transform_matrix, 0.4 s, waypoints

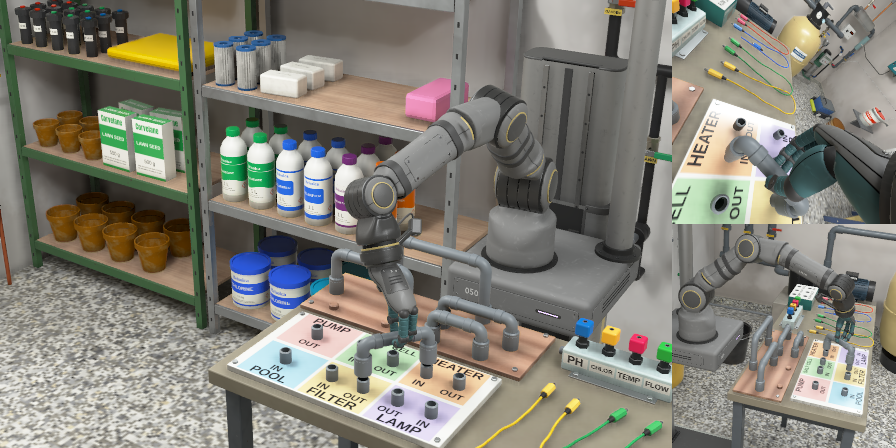R 573 18 961, -13 -13 -98, 56 81 -18, 14, tips 13 25 104, 17 51 105, 3 51 105. Base. Camera 1722 659 1752, -76 -50 -42, -55 84 0
matrix: -0.819 0.559 -0.131 0.573 0.573 0.809 -0.132 0.018 0.032 -0.183 -0.983 0.961; gripper: 0.014; thumb: 0.013 0.025 0.104; index: 0.017 0.051 0.105; middle: 0.003 0.051 0.105
base: 0.000 0.000 0.000

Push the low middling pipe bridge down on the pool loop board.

matrix: -0.819 0.559 -0.128 0.574 0.573 0.809 -0.131 0.019 0.030 -0.181 -0.983 0.961; gripper: 0.000; thumb: 0.014 0.042 0.099; index: 0.017 0.042 0.102; middle: 0.004 0.045 0.103
